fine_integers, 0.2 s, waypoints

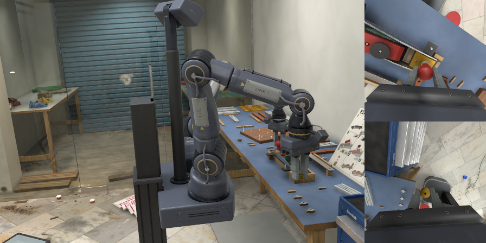R 298 -404 1073, 0 0 -100, -94 -34 -1, 25. L 504 261 944, 1 0 -100, -39 92 0, 36. Base. Camera -147 -1337 1499, 10 97 -24, 99 -12 -6
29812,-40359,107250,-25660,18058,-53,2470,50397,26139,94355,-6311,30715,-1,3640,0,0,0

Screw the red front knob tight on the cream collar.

29827,-40370,107256,-25651,18052,-80,0,50349,26176,94383,-8391,30223,9,5140,12,3,1
